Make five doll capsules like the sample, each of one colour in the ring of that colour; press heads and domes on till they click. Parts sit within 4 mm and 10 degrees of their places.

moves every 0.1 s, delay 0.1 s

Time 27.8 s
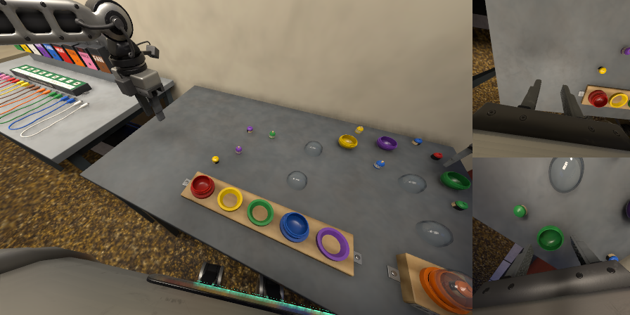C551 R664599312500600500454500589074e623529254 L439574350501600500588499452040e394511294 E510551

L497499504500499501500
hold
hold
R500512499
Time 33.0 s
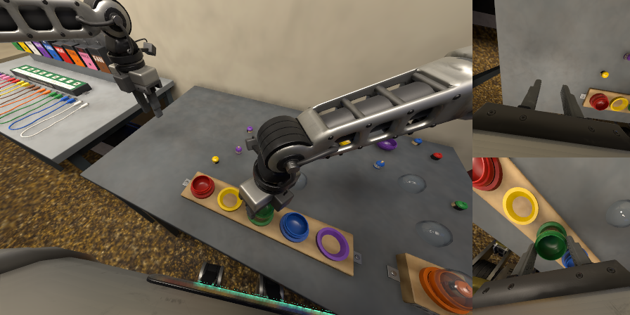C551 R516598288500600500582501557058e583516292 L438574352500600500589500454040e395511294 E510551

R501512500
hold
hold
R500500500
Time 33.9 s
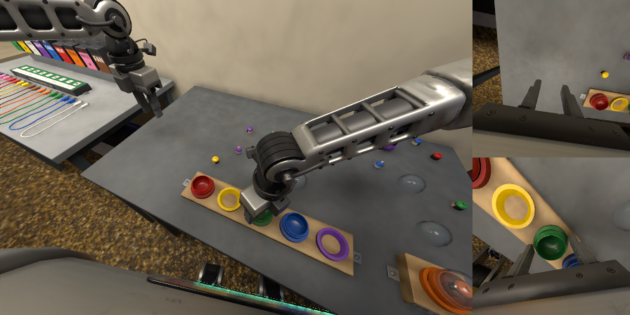C551 R516604288500600500582500557070e582520293 L438574352500600500589500454040e395510294 E510551

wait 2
R502483502
R506466505
R518463514
R530471522500500499504
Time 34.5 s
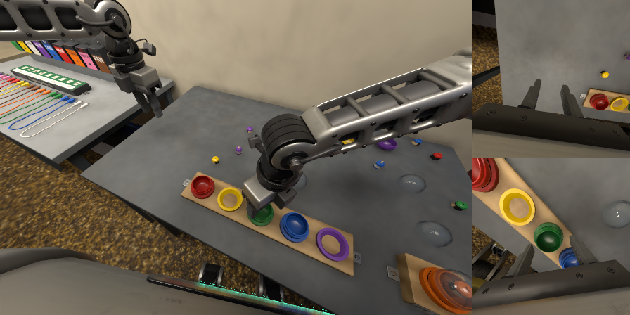C551 R518595290500600500582500557070e585516291 L438574352500600500589500454040e395510294 E510551

R538484529
R541495532
R543503532
R543506532500500500500
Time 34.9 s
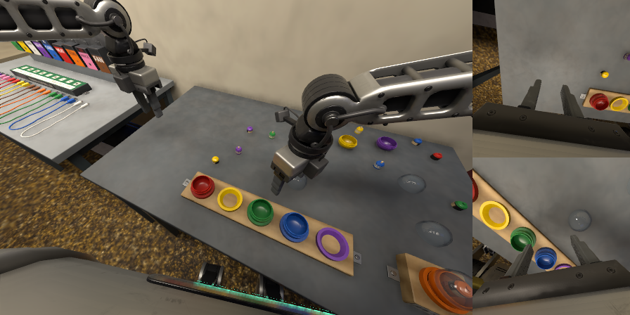C551 R534589302500600500582500557074e599513282 L438574352500600500589500454040e395510294 E510551

R544507532e519506484
R543507533
R543506533
R543507532
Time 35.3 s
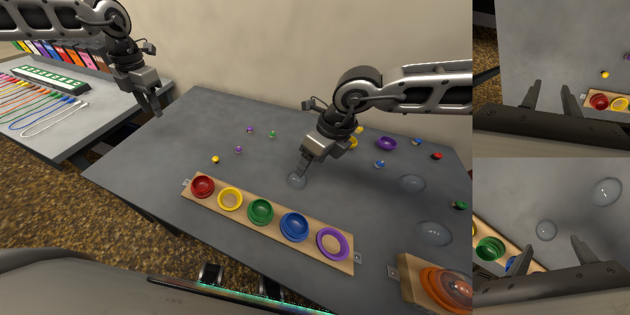C551 R552592316500600500582500557074e608516275 L438574352500600500589500454040e395510294 E510551

R543506533
R543506533
R542506533
R542507532
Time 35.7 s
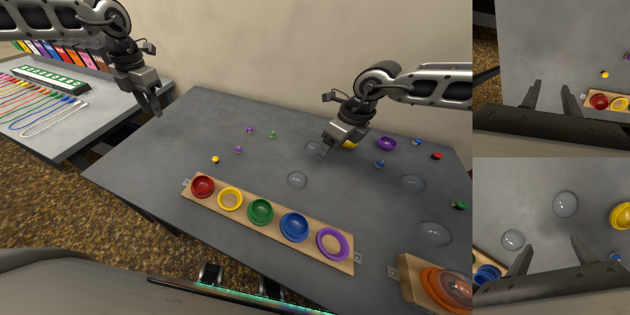C551 R571594330500600499582500557074e611520273 L438574352500600500589500454040e395510294 E510551

R542507532
R543506533
R543506533
R541506532
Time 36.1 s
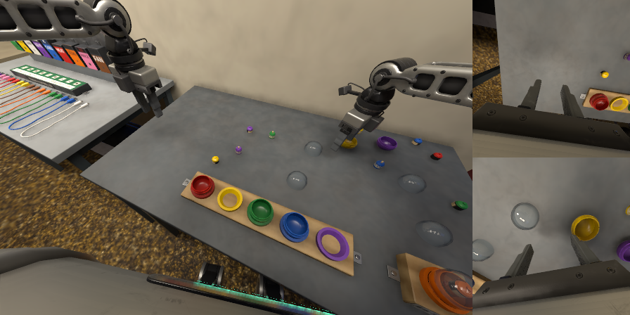C551 R589597344500600499582501557074e609525276 L438574352500600500589500454040e395510294 E510551

R533505527
R524503519
R513502510
hold
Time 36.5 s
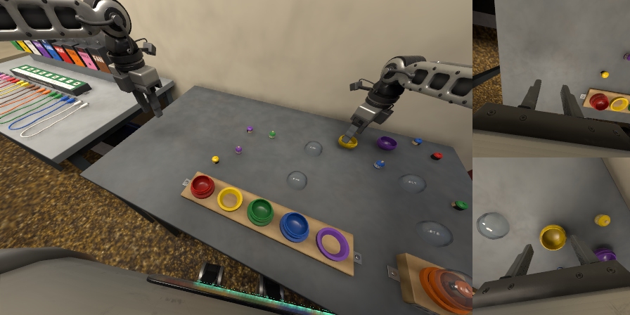C551 R602599353500600499582501557074e602530282 L438574352500600500589500454040e395510294 E510551

R499500501
hold
R500502500
R500512500
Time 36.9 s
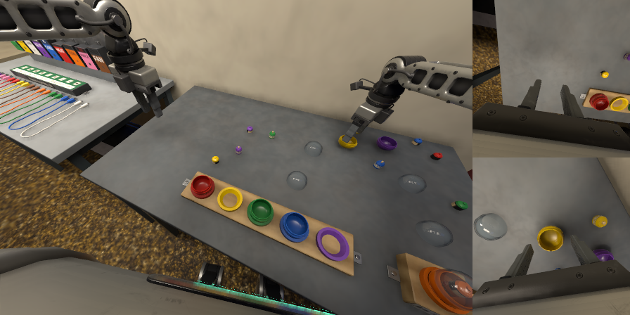C551 R602599354500600500582500557074e601530283 L438574352500600500589500454040e395510294 E510551

R499522499
R499521500
R500512500
R500504500
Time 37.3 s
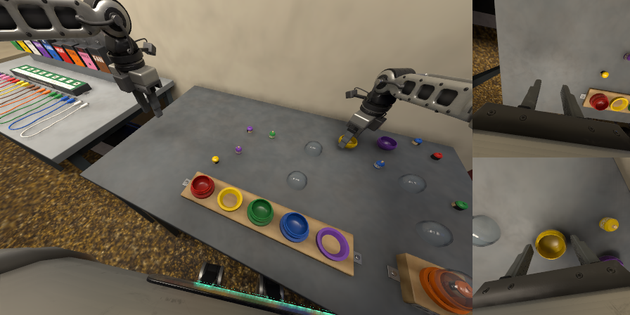C551 R602606354500600500582500557074e600534283 L438574352500600500589500454040e395510294 E510551

hold
hold
R500500500500500500480
hold
hold
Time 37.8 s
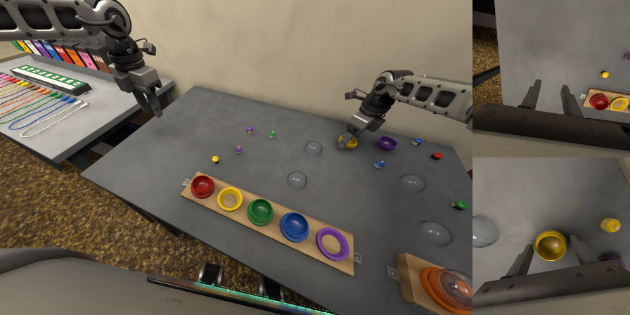C551 R602607354500600500582500557057e600535284 L438574352500600500589500454040e395510294 E510551

hold
hold
R500500500500500500496
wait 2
R496483498
R490468495e508477494
R477466488
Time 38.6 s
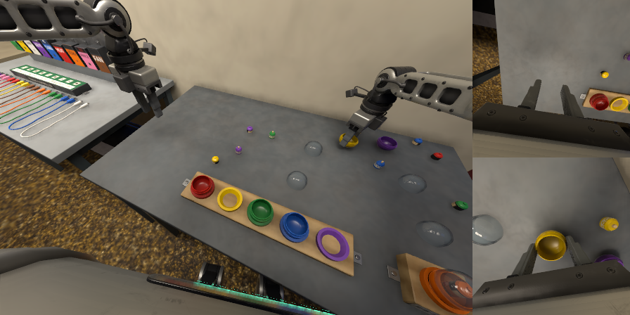C551 R600600353500600500582500557057e602530282 L438574352500600500589500454040e395510294 E510551

R464476480
R457486476
R454493475
R452498475
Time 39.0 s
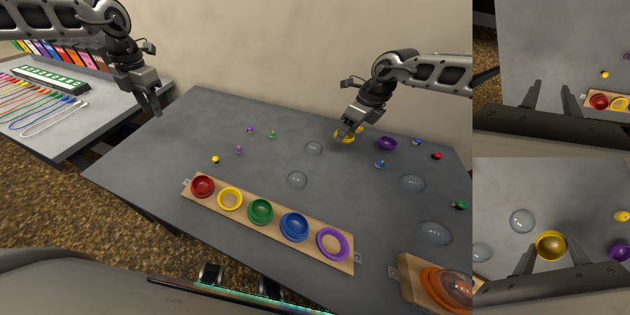C551 R586593345501600500582499557057e606523278 L438574352500600500589500454040e395510294 E510551

R452500476
R452501475
R452500475
R452500475
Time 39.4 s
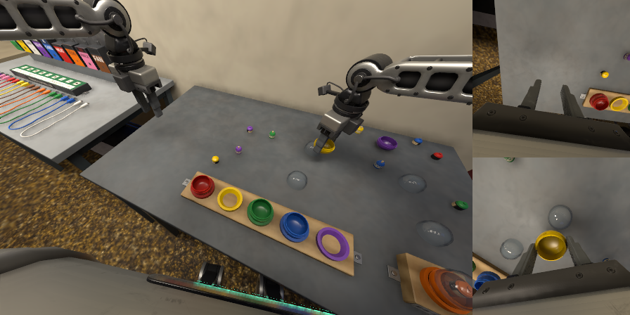C551 R566593334500600500582500557057e607520277 L438574352500600500589500454040e395510294 E510551

R453500475e487492510
R453500475
R453500475
R452500475
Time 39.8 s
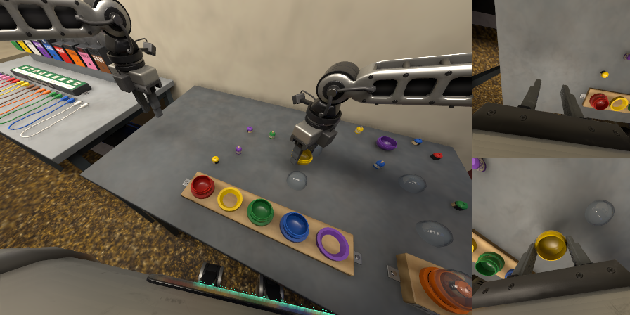C551 R543593322500600500582500557057e599517283 L438574352500600500589500454040e395510294 E510551

R452500476
R453500475
R453501475
R453501475e465496516
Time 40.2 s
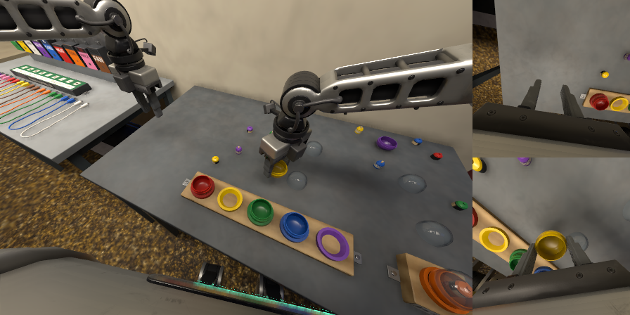C551 R523593312500600500582500557057e588516290 L438574352500600500589500454040e395510294 E510551

R453501475e462496515
R453502475e460497513
R454504476
R463506481
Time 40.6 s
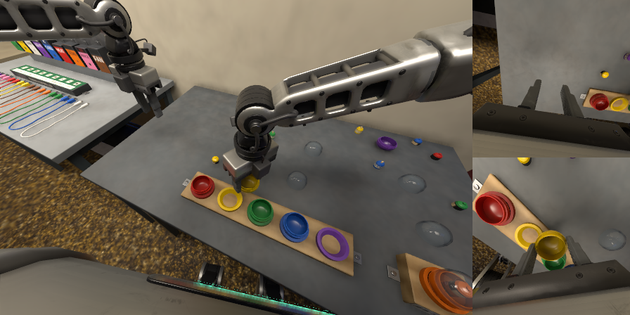C551 R505594302500600500582500557057e575515294 L438574352500600500589500454040e395510294 E510551

R474507487
R487505493
hold
hold
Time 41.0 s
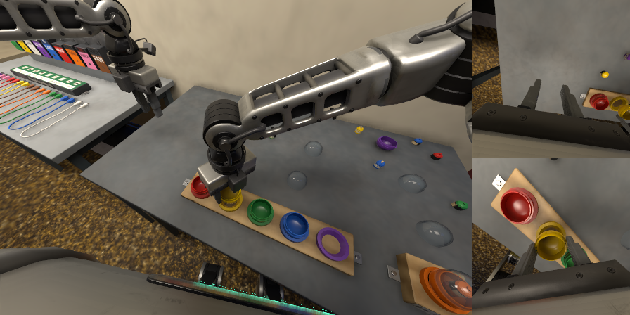C551 R496596297500600500582500557057e563516297 L438574352500600500589500454040e395510294 E510551

hold
hold
R500510501
R500519501
R500519500
